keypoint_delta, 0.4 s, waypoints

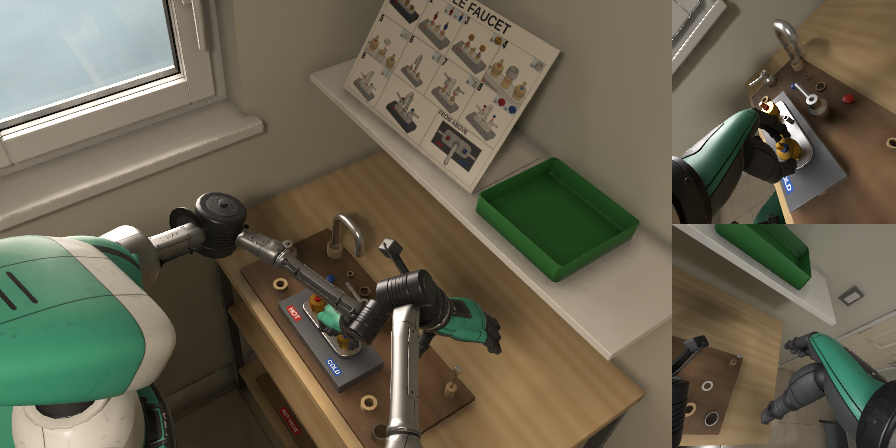R 200 909 597, 0 100 0, 95 0 31, 96, tips 15 -12 123, 21 106 124, 4 106 125, -13 107 122, -28 104 102. L 40 1148 768, 0 100 0, 45 0 -89, 32, tips 15 -25 124, 24 -72 126, 6 -72 125, -10 -40 65, -21 -39 58. Base. Camera 1237, 1 73 69, 100 -2 0

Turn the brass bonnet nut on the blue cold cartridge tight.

R500500500 L499500501471500511530500489t501484496i499509498m500510497r500500496l501499496 B500500500
